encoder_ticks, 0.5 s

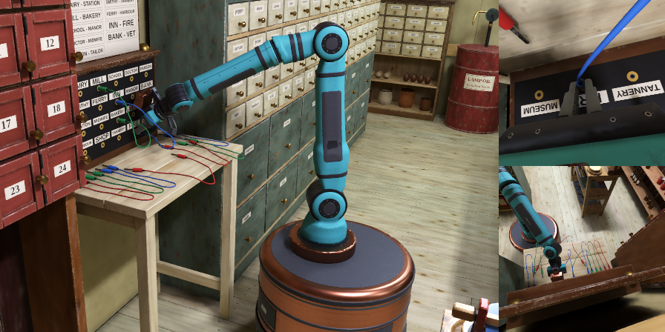R joints -25 0 118 -52 25 67, 731 228 76, 76 -2 -65, 2 100 0, 13. Camera -353 1795 678, 35 -86 -36, -92 -39 4
1765,2045,3387,1451,2334,2811,13

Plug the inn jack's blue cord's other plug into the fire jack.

1767,2044,3389,1449,2327,2815,27
